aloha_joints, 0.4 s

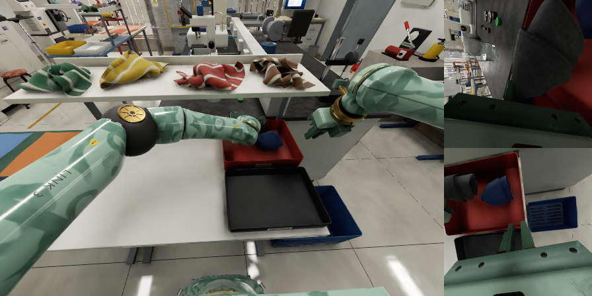R joints 99 68 -85 118 105 -94 74, 511 -313 177, 37 4 -93, 9 -100 -1, 13. L joints 98 -12 -118 60 63 -78 36, 670 -73 96, 82 9 -56, -56 -5 -83, 7. Torso joints 272. Base. Head -3 48. Camera 173 -4 505, 67 -3 -74, -5 -100 0
[1.719, -0.217, -2.055, 1.050, 1.099, -1.353, 0.620, 0.06, 1.730, 1.195, -1.478, 2.062, 1.824, -1.634, 1.289, 0.12, 0.272, 0.000, 0.000, 0.000, -0.051, 0.836]

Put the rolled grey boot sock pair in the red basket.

[1.657, -0.251, -2.036, 0.897, 1.017, -1.276, 0.542, 0.04, 1.729, 1.195, -1.479, 2.062, 1.824, -1.633, 1.288, 0.12, 0.272, 0.000, 0.000, 0.000, -0.054, 0.838]
